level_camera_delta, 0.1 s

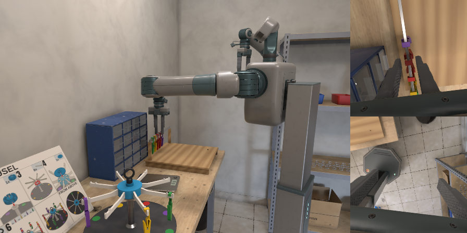R 468 23 1648, 0 100 0, 63 0 78, 128. L -102 394 1474, 0 100 0, 95 0 -30, 31. Base. Camera 571, 0 19 98, 100 0 0

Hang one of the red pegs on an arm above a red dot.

R500500500500500500500 L499500500500500500469 B500500500
